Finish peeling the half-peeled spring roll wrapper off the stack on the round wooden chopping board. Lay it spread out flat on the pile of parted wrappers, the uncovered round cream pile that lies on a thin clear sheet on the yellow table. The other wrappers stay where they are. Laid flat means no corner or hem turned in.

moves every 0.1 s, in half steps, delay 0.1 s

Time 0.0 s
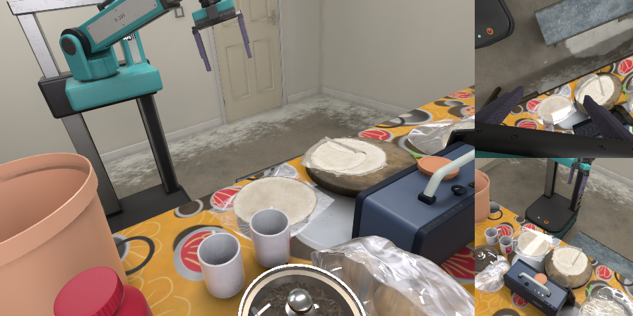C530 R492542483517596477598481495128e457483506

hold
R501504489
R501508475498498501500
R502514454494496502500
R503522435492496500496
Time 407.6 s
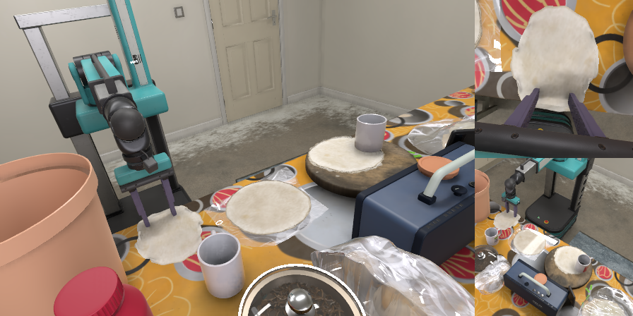C530 R436620394501600499411500454062e423548416

R492530515504498501504
R490530515504498501500
R490530517504498501504
R488530518504498501500
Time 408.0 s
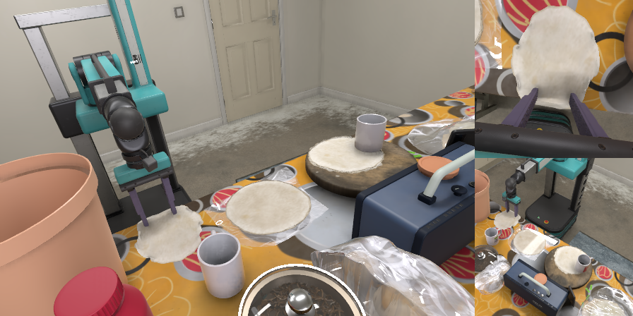C530 R435620395501600498412500452070e422548418

R490530515
hold
hold
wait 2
R499502502
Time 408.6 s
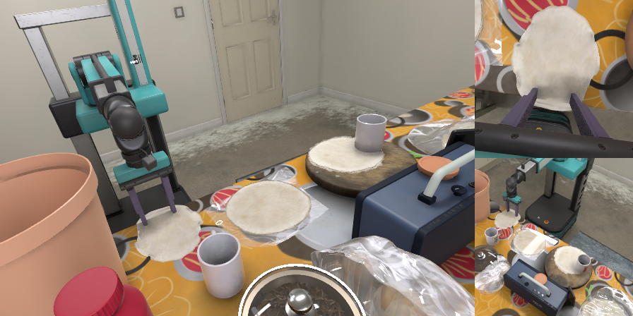C530 R434620396501600498412500452070e422548419

R499500504
R503484497
R508462492
R515450481502500499500
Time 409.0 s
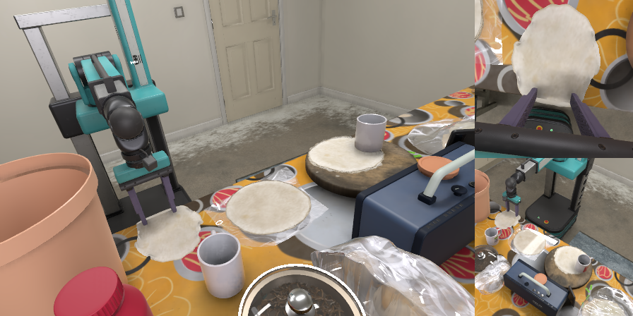C530 R434619396501600500412500452071e422547418

R517452479502498501500
R515460479502498501500
R512468482502500501500
R506482490
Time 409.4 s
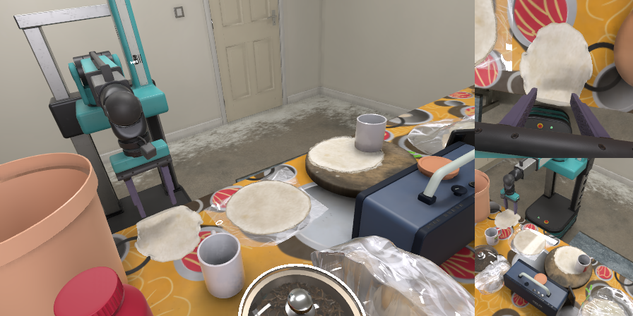C530 R437610393500600501413501451071e425539413

hold
R500500500
hold
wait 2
R502500499500502500500
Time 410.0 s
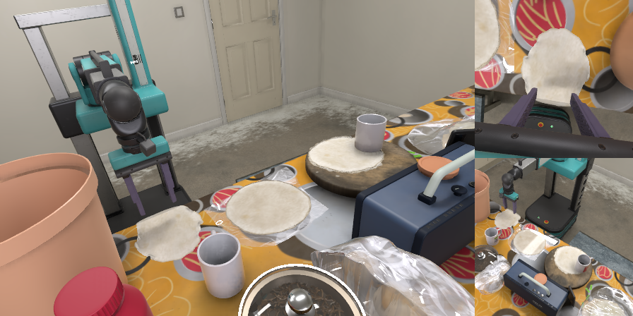C530 R438606391500600502413501451071e426537411

R502500499500506500500
R501500498500508500500
R501500498500508500503
R503498497500510500500
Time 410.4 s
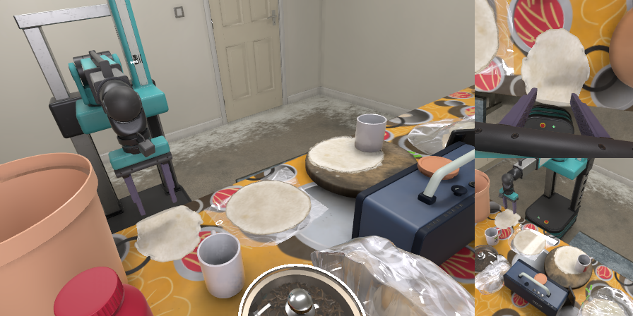C530 R439606391500600502411501455071e427537411

R503498497500512500504
R503498497500512500500
R503500497500514500506
R503500497500516500500
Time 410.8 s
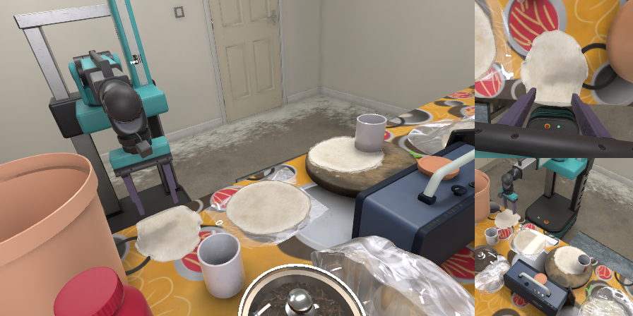C530 R439606390500600502407501463079e427537411

R503498495500518500504
R503498495500520500500
R503498495500520500505
R503498497498522501500
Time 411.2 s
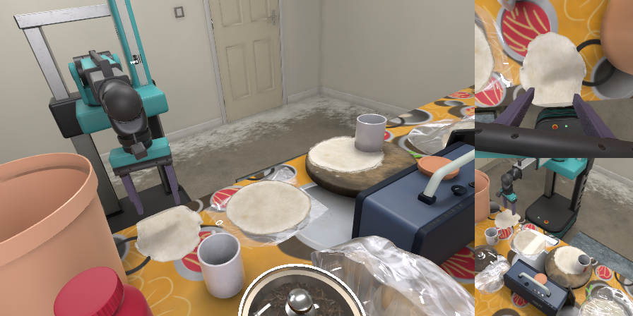C530 R440606389500600502403501474082e427536410

R503498497498524501506
R503498497500526500500
R505498495500528500506
R505498495500532500500
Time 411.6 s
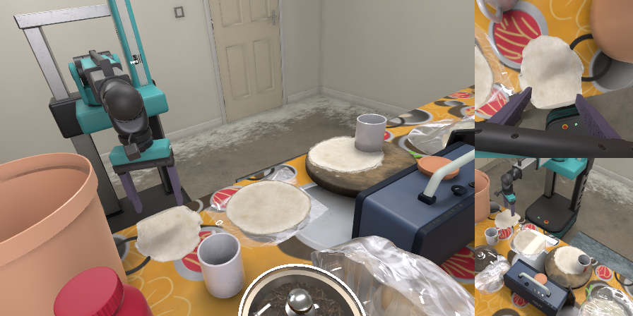C530 R440605388500600501400500493100e428536409

R505500495500532500507
R503500495500534500500
R505498495500536500506
R505498495500536500500
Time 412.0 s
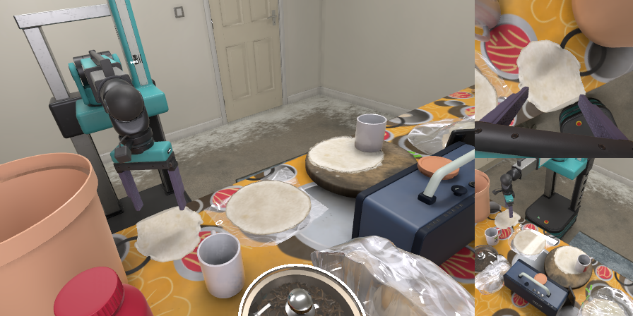C530 R441605387500600501402500518113e429536408

R505498495500536500506
R505498495500538500500
R505498495498538501503
R505498495498536501500
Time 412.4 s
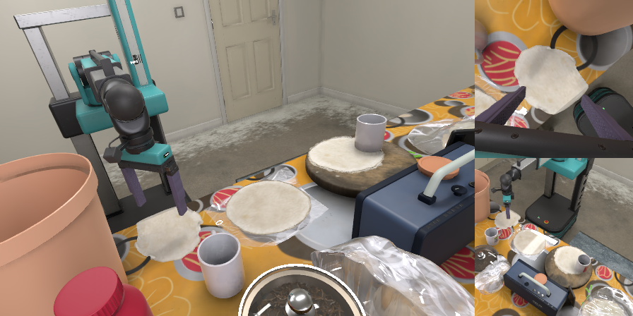C530 R442605386501600501410500544122e430535407

R505500495500534500500
R505500495500532500500
R505500495500530500500
R505498495500528500500
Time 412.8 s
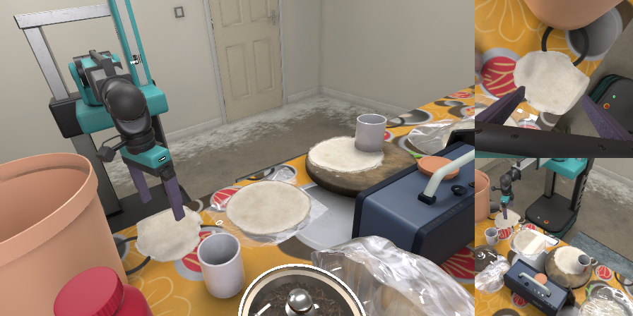C530 R443605385500600500423500564121e431535407

R503498495500526500503
R503498495500524500500
R503500495500522500500
R505500495500520500500
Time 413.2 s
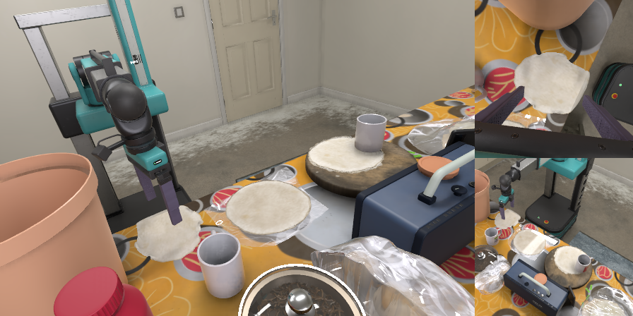C530 R444604384500600500437500577124e431535406

R505500496500518500500
R503498497498516501500
R503498497498514501500
R503500495500512500500
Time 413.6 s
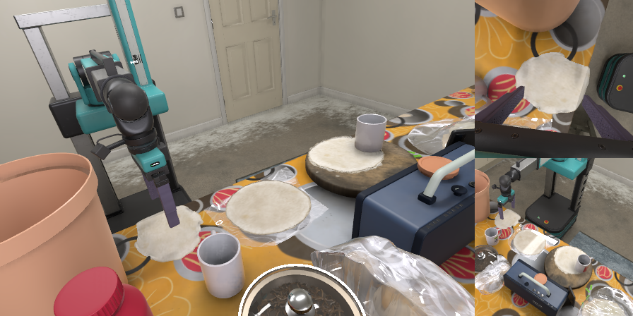C530 R445604383500600500447500585124e432535405

R503500495500510500500
R501500498500508500500
R501500498
R503500497
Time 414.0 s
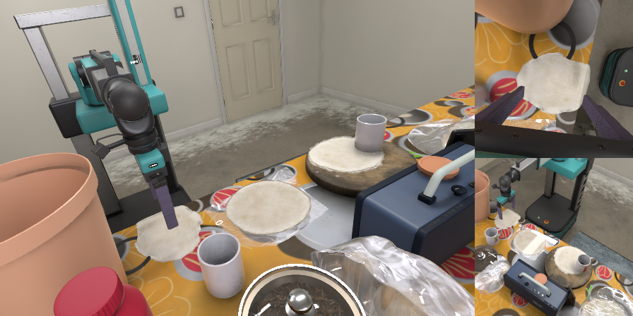C530 R445604383500600500453500588124e433535404

hold
R501500498
R501500498
R501500498
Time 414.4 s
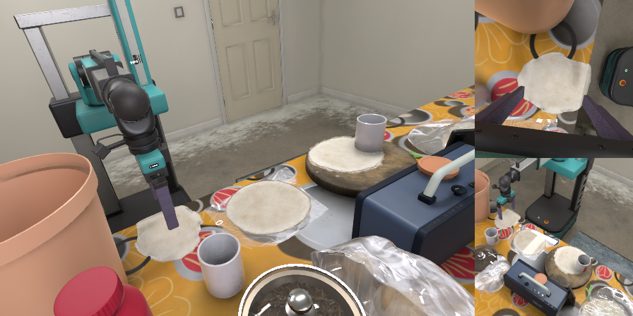C530 R446604382500600500453500588124e433535404

R501500498
hold
hold
hold
R506502500500504500497
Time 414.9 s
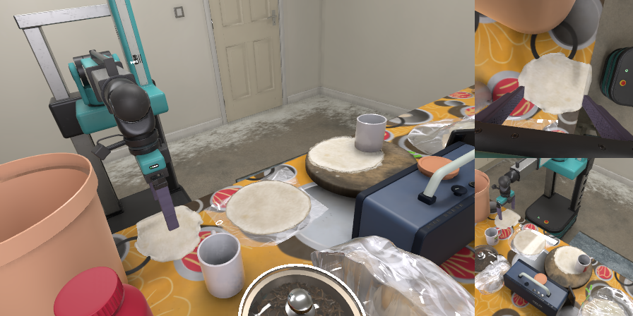C530 R446604381500600500453500588124e433535403

R512504499499508502500
R518506497499512504500
R520506497498516507500
R522508496498522509467
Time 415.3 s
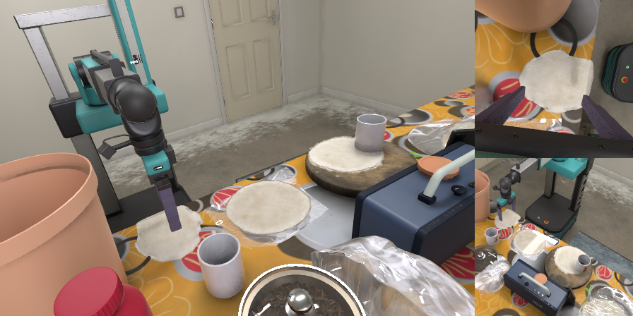C530 R448605381499600499458500591121e436535403

R526508495497526511460
R528510494497530513462
R528510496497532513465
R526510497497532513500
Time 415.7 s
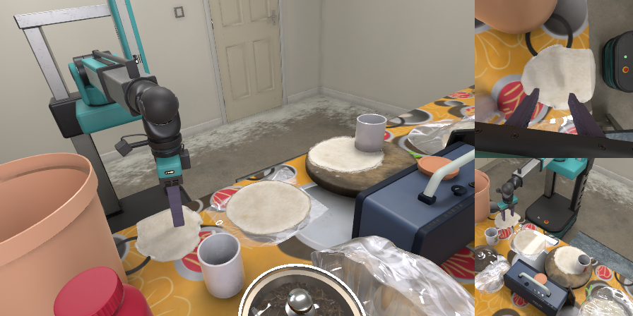C530 R454607380489599499478499598052e446537402

R526510495497528511500
R524510497496524509497
R522510496498518507500
R518510497499512504500
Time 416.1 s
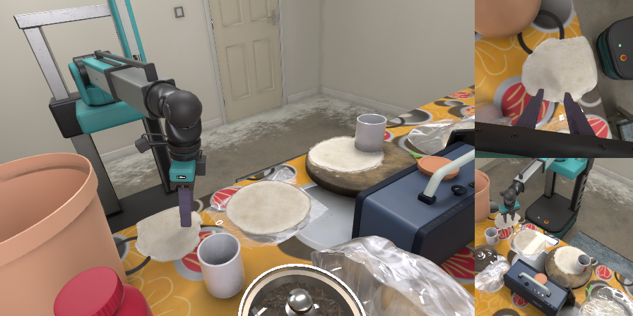C530 R459609379481598500498500600043e456540400

R514514498499506502500
R506522500
R502532499500500500506
R500534500
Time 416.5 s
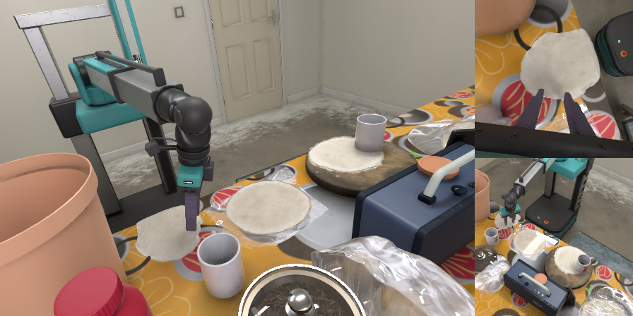C530 R461613379479598500502500600043e461543399

R500532500
R500518500
hold
hold
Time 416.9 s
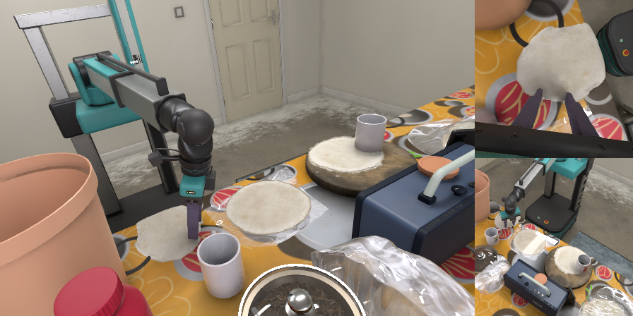C530 R461618379479598500502500600049e461548399

R500500500
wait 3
R500502500
R500508500
R500514500
R500516500
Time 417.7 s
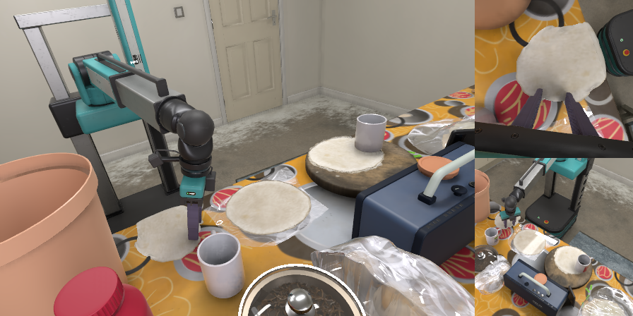C530 R461619379480598500501500600049e461549399

R500518500
R500524500
R500526500
hold
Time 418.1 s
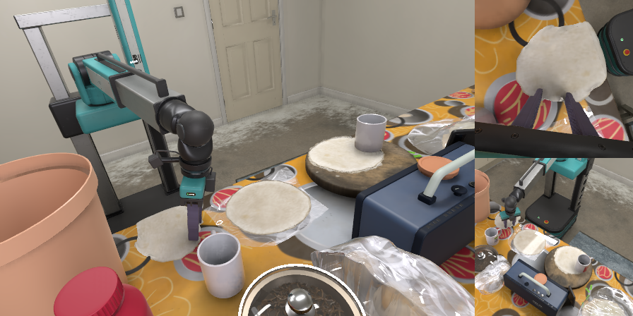C530 R461619379480598500501500600049e461550399

hold
R500528500
R500532500502500501500
R502532499502500501503
R504534499
R508534500502500501505
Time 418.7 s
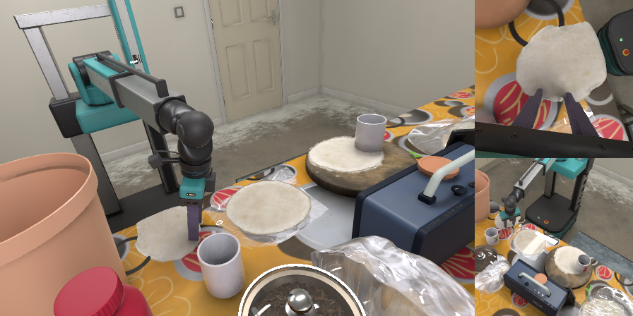C530 R461619379480598501501500600049e461550398

R512536499
R512536499
R514536498502498499500
R516536500502498499504
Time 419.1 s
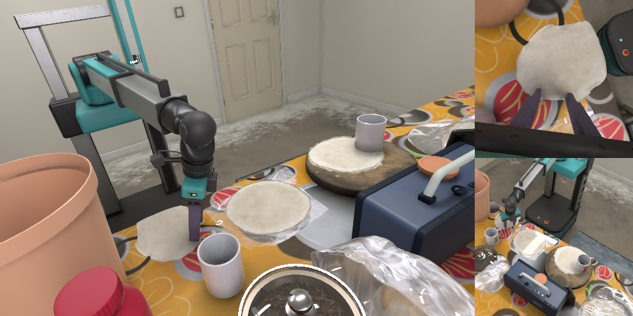C530 R462619379479598501502500600054e462550398

R516536500
R516536500501498498503
R516538500
R516536500
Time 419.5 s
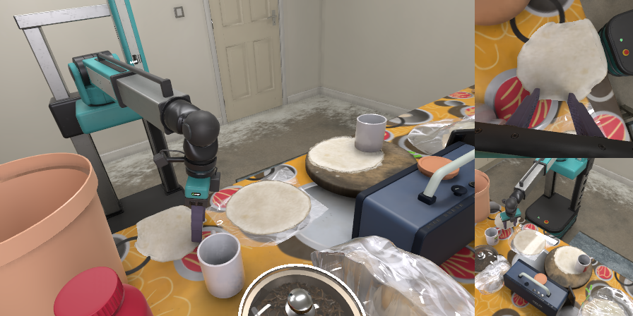C530 R464619379479598500501500600060e464550398

R518536499
hold
R512538499
R512538499501498498503
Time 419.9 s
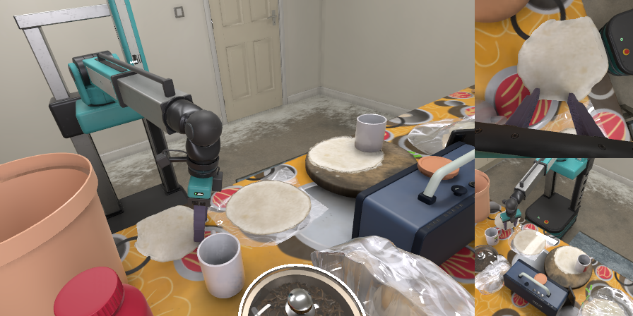C530 R465619379479598500501500600060e465550398

R512538499501498498503
R510538499501498498503
R510538499502500499503
R510538499502500499503
hold
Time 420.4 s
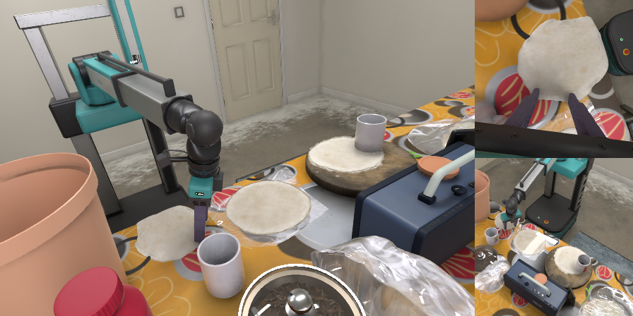C530 R465619379478598501501500600062e465550398

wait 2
R499506498
R494504500
R475488501501498498497
R458470506
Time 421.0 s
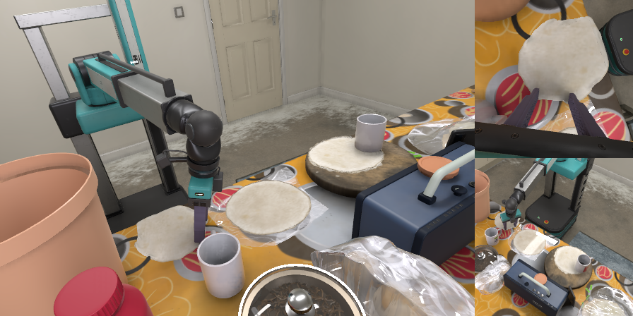C530 R465619379479598501500499600063e464549398

R452460505500500494500
R454460505501500487500
R454462505500500479500
R454464505501500475500
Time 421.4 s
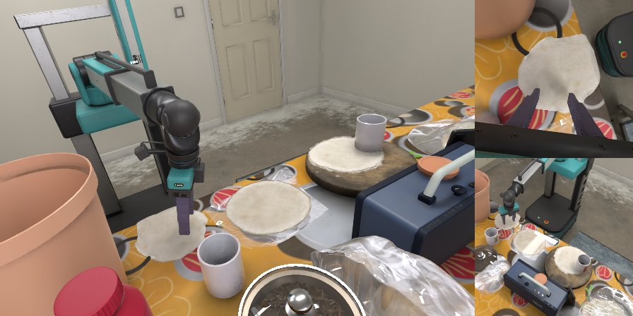C530 R456612380484599501500499600060e453543400

R458470506500502477500
R466476505500502484500
R482486501499500490500
R494496500501500496503
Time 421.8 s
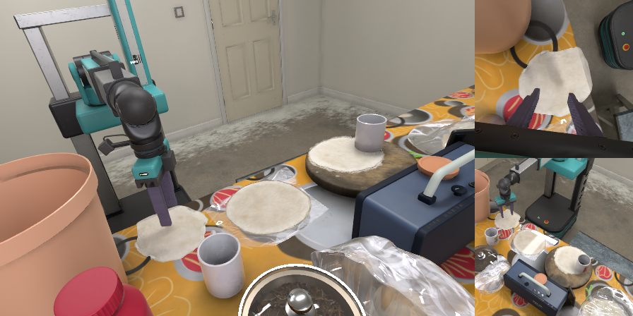C530 R447605381500600501500499600060e435536402

hold
hold
hold
hold
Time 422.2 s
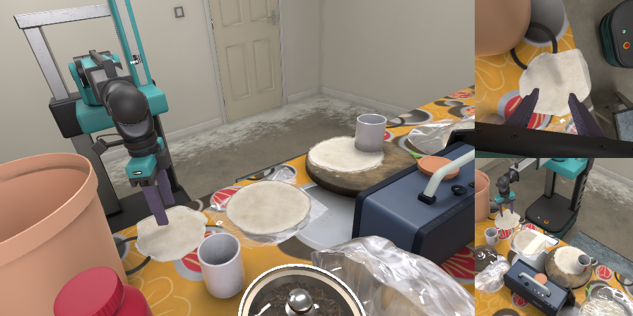C530 R446605381502600501500499600063e433535402

hold
R498500499501498502500
R498500499499494502500
R497502497498492501500
R497502497498492501500
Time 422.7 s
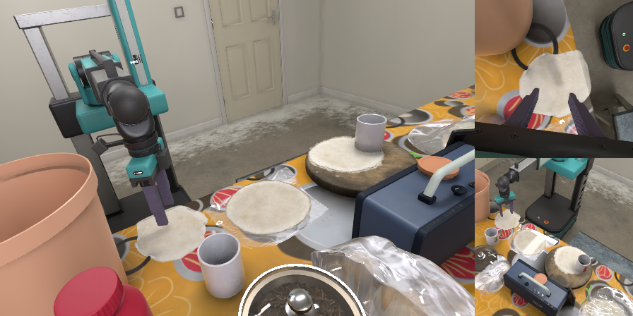C530 R446605381501600500498500600063e433535402

R495502497498492501500
R495502497499490502500
R495502497499488502500
R497500497499486502500
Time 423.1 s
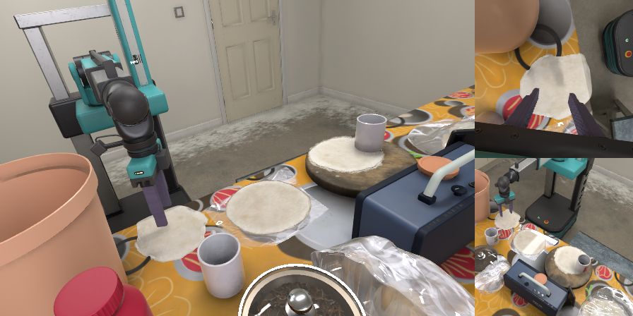C530 R445605380500600499492501600063e433536402

R495500497498484501500
R495502497498482501500
R493502496497480503500
R495502495497480503500
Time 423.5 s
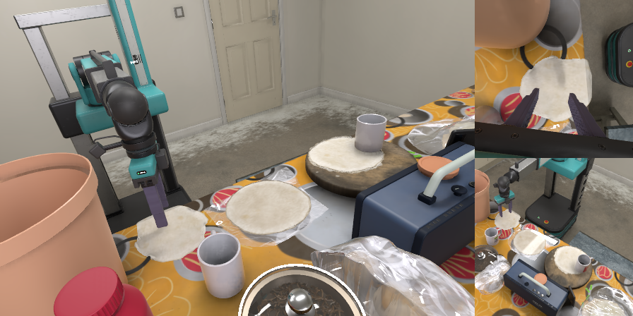C530 R444605380499600498479502598063e433536403

R495502495497476503500
R494502493497474503500
R492502494495472504500
R492502494495470505503
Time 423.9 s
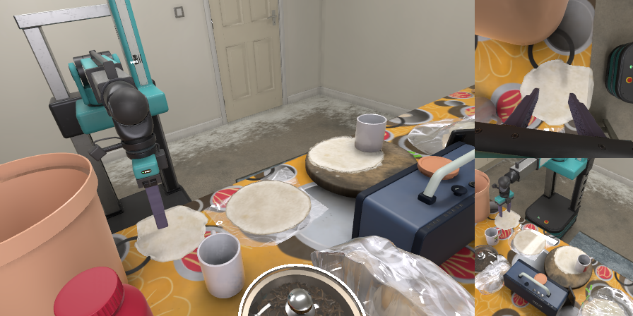C530 R443606378497600495462504592063e432536403

R492502494495468505500
R494502493495466504500
R492502494493464504500
R492502492493462506500
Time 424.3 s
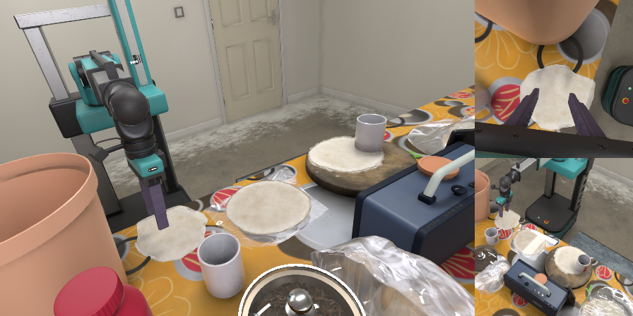C530 R441606377496599490441505581064e432537405

R493502491493462506500
R493502491495462505500
R492502494495462505500
R492502494493462506500
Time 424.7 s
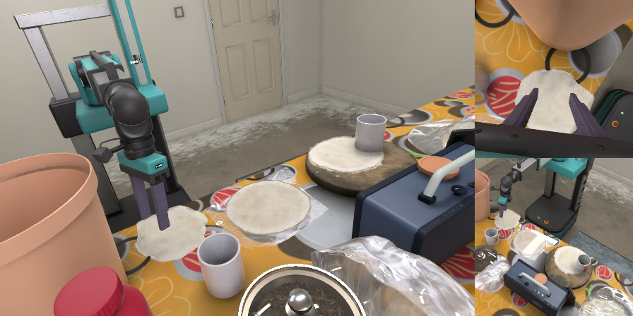C530 R440607376495599485421506561066e431538408

R492502494493462504503
R494502493495464504500
R494504493495466505500
R494504493495468505500
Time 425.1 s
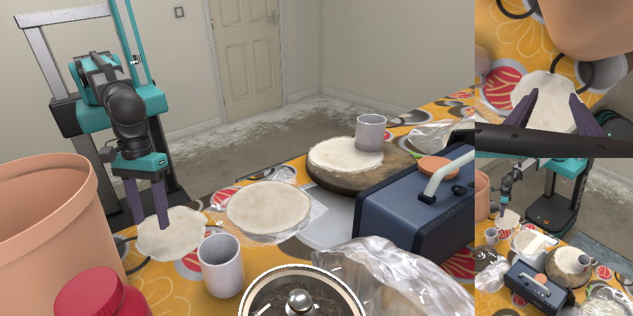C530 R438607374497598480407505537066e428539410

R495502495495470504500
R494502493497472503500
R495502495497474503500
R495502495497476503500
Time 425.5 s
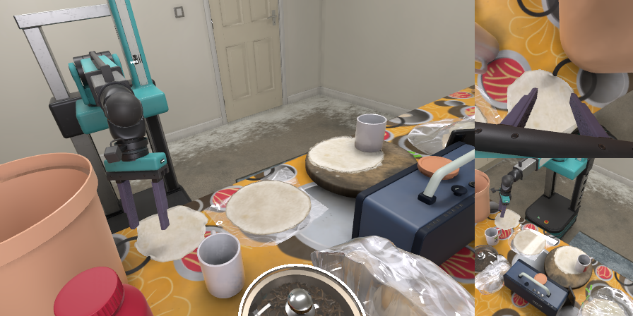C530 R437608373499597476401503516069e426540411

R495502495497480503500
R495504495497482503500
R495504497497484503500
R495502497499486502500
